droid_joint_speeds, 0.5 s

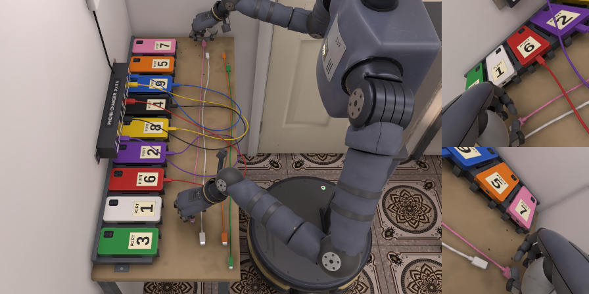R joints -7 28 20 98 30 -62 -16, 457 -488 34, 0 -16 -99, 100 -1 0, 1, tips 17 35 106, 18 59 108, 7 43 74, -10 40 66, -21 39 59. L joints 12 45 -42 110 13 -62 52, 473 227 22, 0 0 -100, -100 0 0, 1, tips 17 -35 106, 19 -59 108, 6 -43 74, -10 -41 66, -21 -39 59. Torso joints 821. Base. Camera 393 793 1144, 0 -58 -82, -100 0 0

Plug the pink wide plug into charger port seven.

[0.01, -0.05, -0.05, -0.19, -0.02, 0.20, -0.07, 0.99, 0.000, 0.000, 0.000, 0.000, 0.000, 0.000, 0.000, 0.000, 0.000, 0.000, 0.000, 0.000, 0.000, 0.000, 0.000, -0.02, -0.11, -0.04, -0.15, -0.13, 0.07, 0.03, 0.99, 0.000, 0.000, 0.000, 0.000, 0.000, 0.000, 0.000, 0.000, 0.000, 0.000, 0.000, 0.000, 0.000, 0.000, 0.000, 0.000, 0.000, 0.000, 0.000]
